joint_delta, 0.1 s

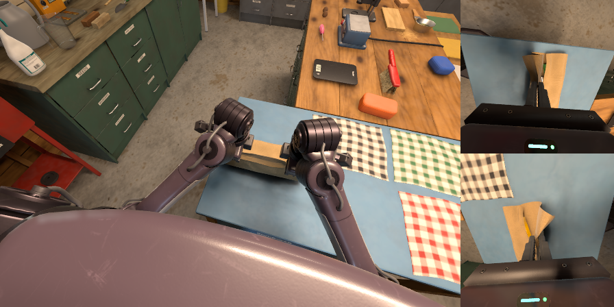R joints 10 12 -36 125 19 -115 -70, 421 -84 1021, 24 0 -97, -97 1 -24, 9. L joints 10 11 -35 124 16 -115 -70, 424 80 1021, 24 -1 -97, 97 -1 24, 2. Torso joints 823. Base. Camera 120 18 1518, 50 14 -86, 27 -96 0

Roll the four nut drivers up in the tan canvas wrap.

R517448550460432499504496 L537473520458496495478498 B500500500
